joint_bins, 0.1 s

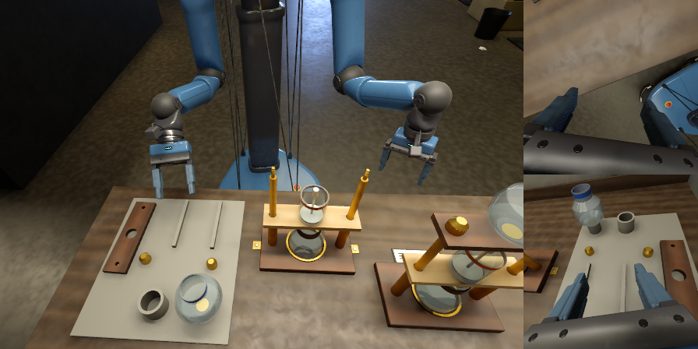R joints 22 -11 121 21 -59 156, 521 -315 118, 81 1 -58, 1 -100 -1, 69. L joints 11 15 101 1 -111 124, 521 300 79, 9 0 -100, -71 -70 -6, 94. Torso joints 621. Base. Camera 983 -155 648, -67 9 -74, 15 99 -2

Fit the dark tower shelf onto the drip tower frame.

137 129 121 129 131 126 187 128 128 128 128 128 128 255 128 128 128 128
